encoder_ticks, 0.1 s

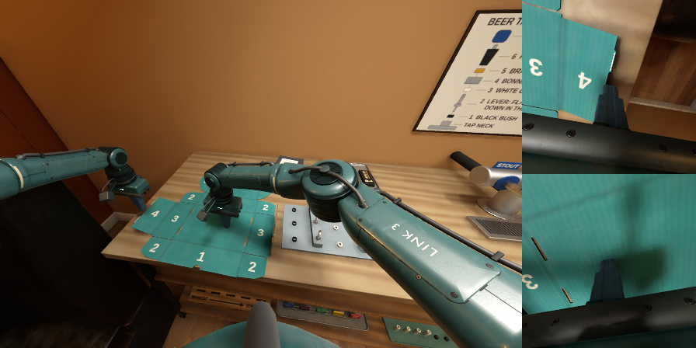R joints 86 -18 -115 43 106 -70 72, 500 121 15, 1 1 -100, 21 98 1, 0. L joints 95 49 -121 61 107 -68 -3, 549 432 46, 2 -1 -100, 18 98 -1, 0. Torso joints 369. Base. Camera 114 0 512, 81 0 -59, 0 -100 0
3026,1844,734,2539,3249,1251,2864,0,3134,2608,677,2739,3271,1273,2015,0,369,0,0,2048

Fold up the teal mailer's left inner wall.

3007,1840,726,2524,3244,1263,2857,0,3078,2586,693,2673,3283,1295,1973,0,368,0,0,2048
